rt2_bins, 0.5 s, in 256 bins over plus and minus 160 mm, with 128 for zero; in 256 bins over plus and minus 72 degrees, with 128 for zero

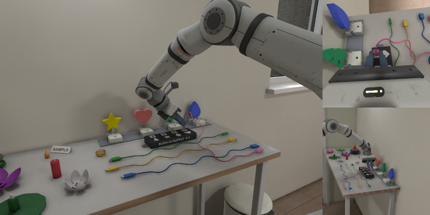R 706 115 67, 11 -69 -72, -99 -14 -1, 16. Camera -40 432 339, 93 -28 -25, -29 -96 -2

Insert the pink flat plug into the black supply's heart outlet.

0 127 128 119 128 128 128 255
